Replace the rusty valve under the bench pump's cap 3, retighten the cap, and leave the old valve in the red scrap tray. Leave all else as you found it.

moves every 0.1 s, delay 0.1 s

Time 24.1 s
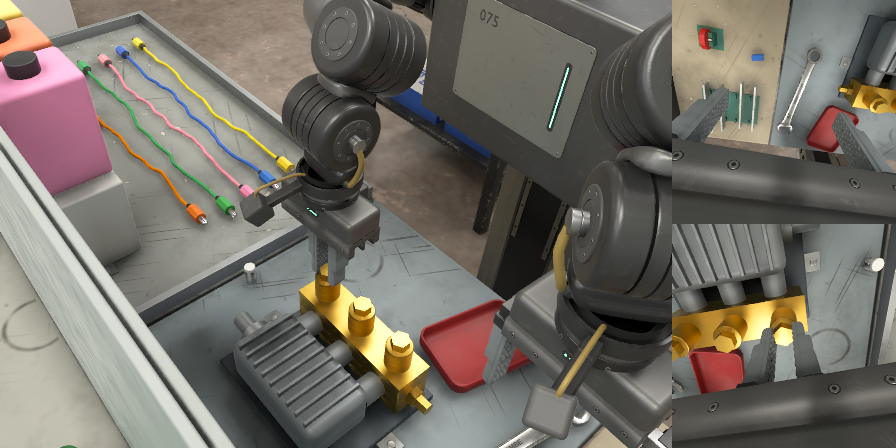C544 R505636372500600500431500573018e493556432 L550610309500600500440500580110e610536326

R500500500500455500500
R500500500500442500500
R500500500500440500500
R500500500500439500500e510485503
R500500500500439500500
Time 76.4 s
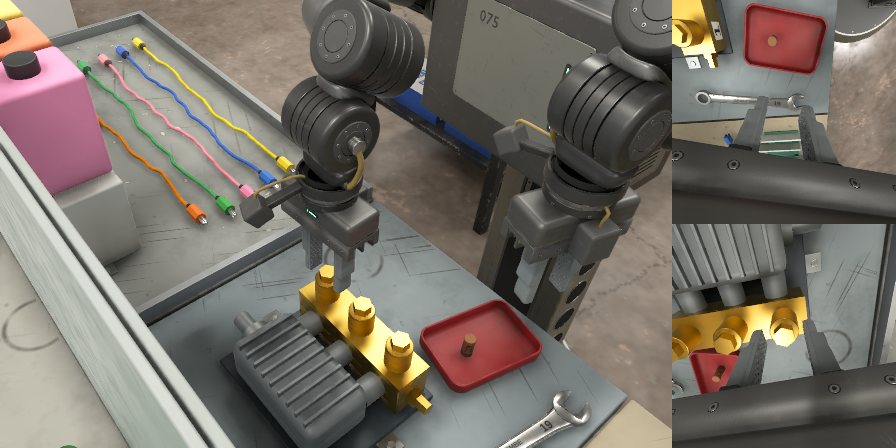C544 R505637372500600500432500573039e493556433 L561620354500600500592500539033e616535326

R500500501500480500500
R500500500500462500500
R500500500500452500500e508488502
R500500500500450500500
R500500501500449500500
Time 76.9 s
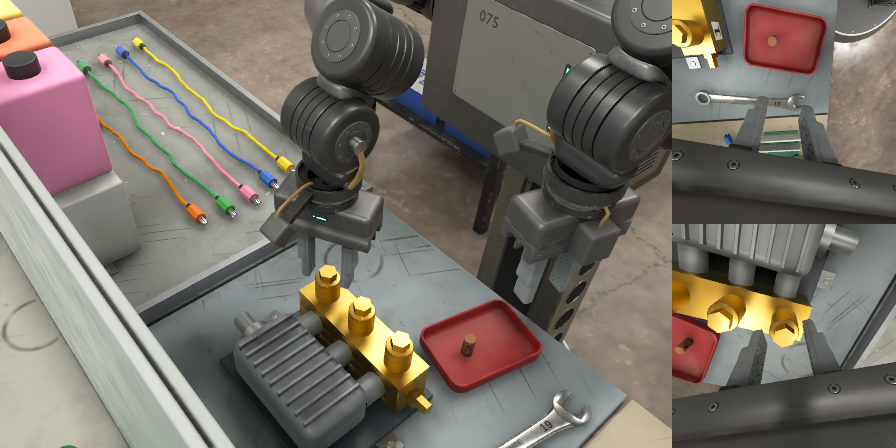C544 R505637372500600500404500529039e494553433 L561620354500600500592500539033e616535326

R501500501500449500500
R500500500500449500500e511487501
R500499500500449500500
R500499500500449500500
R500500501500449500500
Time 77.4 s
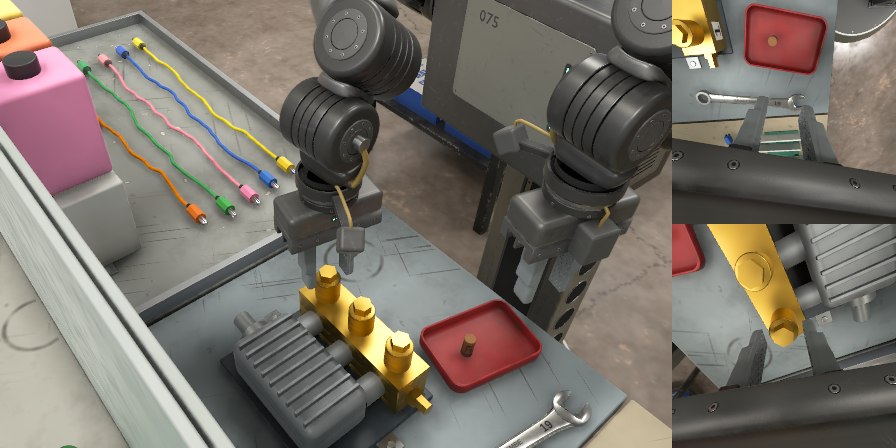C544 R505637372500600500417500445039e499547434 L561620354500600500592500539033e616535326

R500500500500449500500
R500500500500452500500e505495501
R500500500500469500500
R500500500500487500500
hold
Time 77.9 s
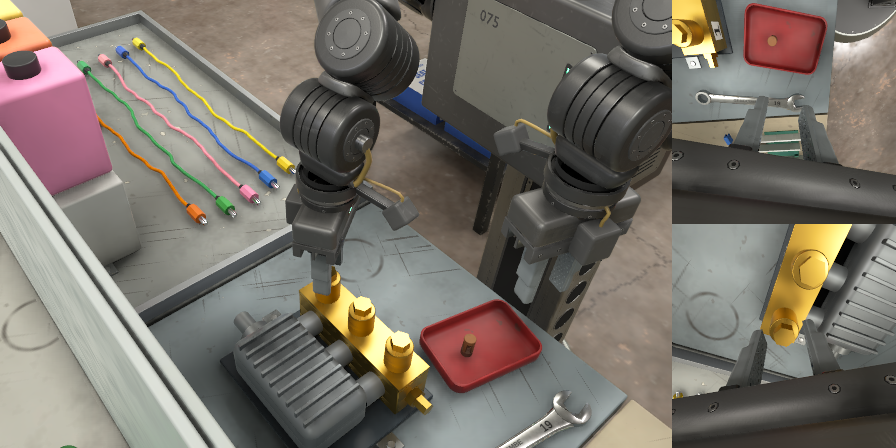C544 R505637372500600500474501404039e502544434 L561620354500600500592500539033e616535326

hold
R500499500499501500461
hold
R500500501500500500500
hold
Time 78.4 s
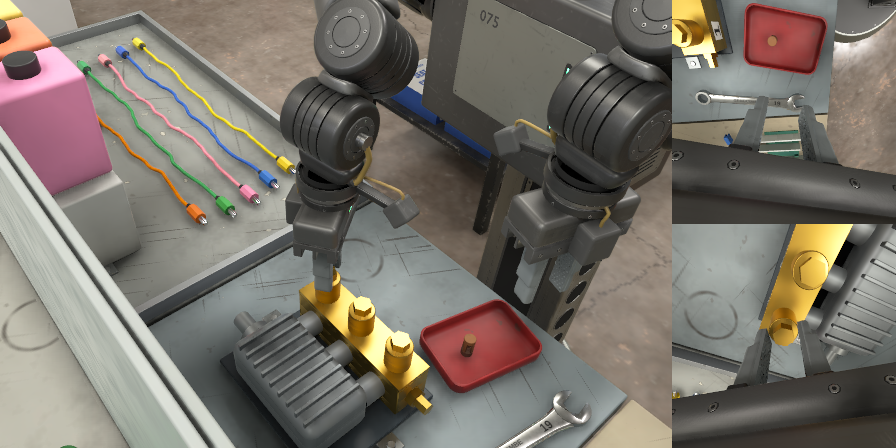C544 R505637372500600500474500403022e502544435 L561620354500600500592500539033e616535326

hold
hold
R500500500500504500500
R500500500500522500500
R500500500500543500500
R500500500500555500500
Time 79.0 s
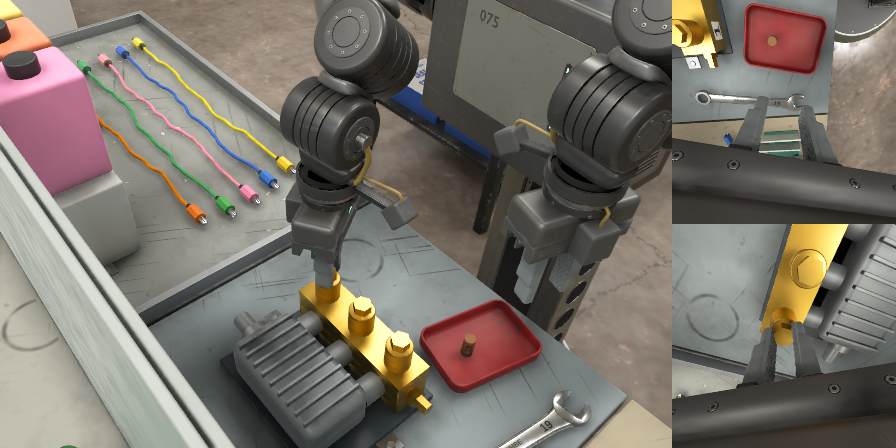C544 R505637372500600500464500407018e501545435 L561620354500600500592500539033e616535326

R500500500500558500500
R500500500500553500500e493510498
R500500500500546500500
R500500500500538500500
R500500500500531500500
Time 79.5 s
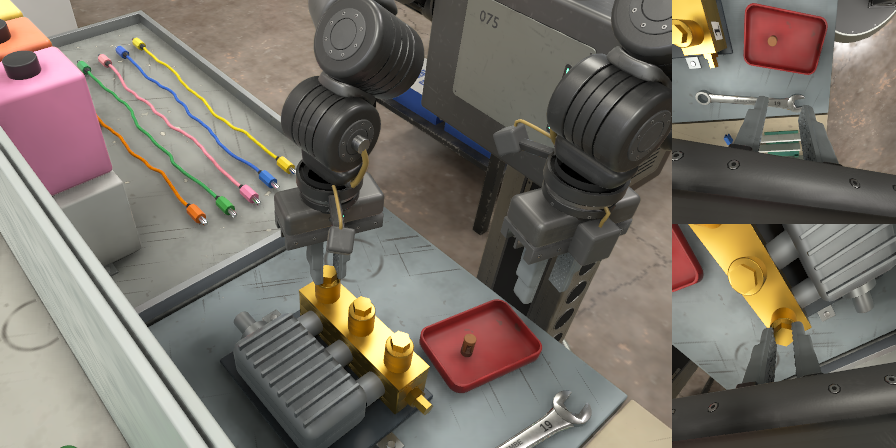C544 R505637372500600500404500470018e497550434 L561620354500600500592500539033e616535326

R500500500500519500500
hold
R500500500500503500500
hold
hold
R500500500500518500500
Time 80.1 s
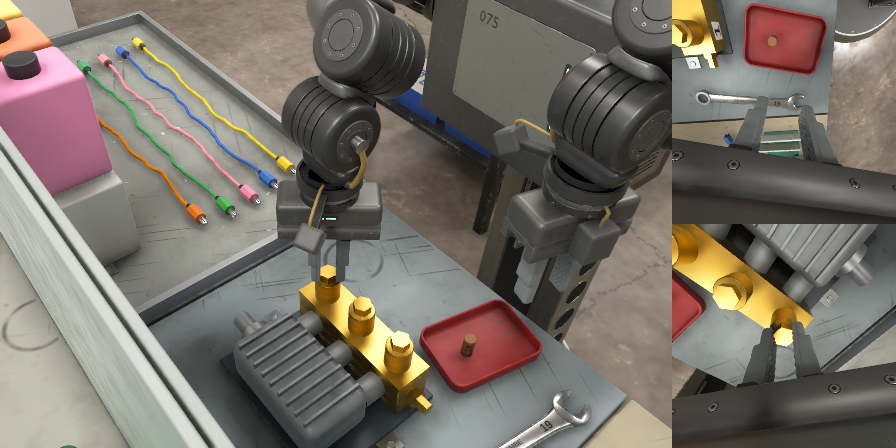C544 R505637372500600500400500498018e495553433 L561620354500600500592500539033e616535326

R500500500500532500500
R500500500500528500500
hold
R500500501
hold
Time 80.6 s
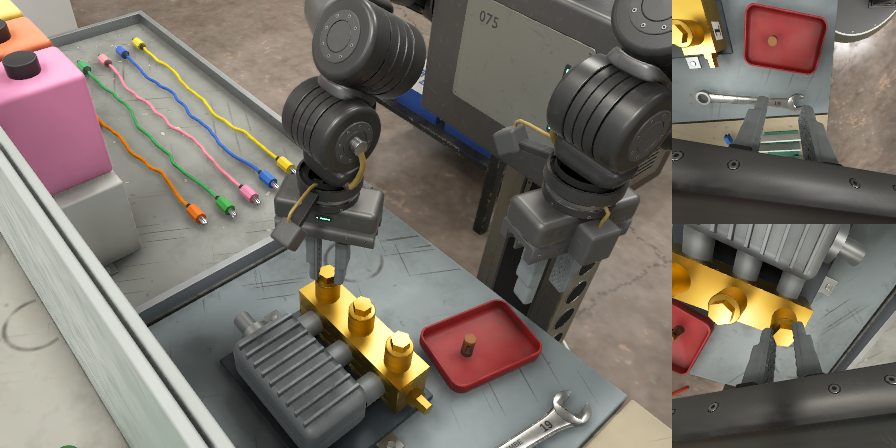C544 R505637372500600500403500524019e494555433 L561620354500600500592500539033e616535326

hold
R500500501500502500531
R500500501500500500500
hold
R500498501
R500487500e505489503
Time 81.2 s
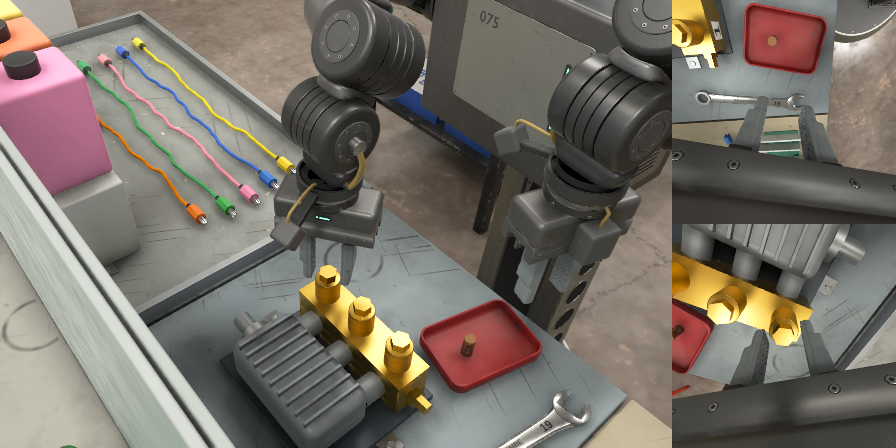C544 R505637372500600500403500524042e494555433 L561620354500600500592500539033e616535326

R500474502500499500500
R500465514500496500500e505470518
R500464528500493500500e497465530
R499470543500489500500e486467540
R499478550500487500500e479474544
